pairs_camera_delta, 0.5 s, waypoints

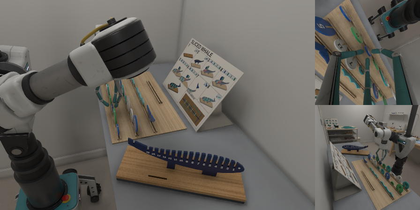R -197 -7 866, -5 81 58, -75 -42 51, 27, tips 0 -20 199, 18 10 200, -16 10 200. Base. Camera 1429, 5 -81 -59

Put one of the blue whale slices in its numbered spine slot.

position x=+0 y=+6 z=+5 rotation rx=+0.1 ry=+0.0 rz=-0.1 grip=-19 thumb thumb_x=+0 thumb_y=+10 thumb_z=+0 index index_x=-8 index_y=-4 index_z=+0 middle middle_x=+10 middle_y=-6 middle_z=+0
